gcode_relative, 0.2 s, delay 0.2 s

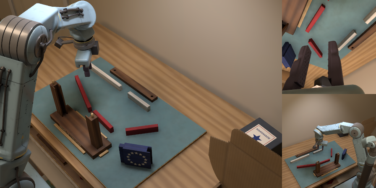R 485 201 228, 0 0 -100, 70 72 0, 30. Camera -36 -721 1026, 46 58 -67, 75 -66 -6

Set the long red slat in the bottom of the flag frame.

G91 G1 X2.2 Y6.7 Z-17.5 A-0.1 B-0.4 C-8.0 S29.6
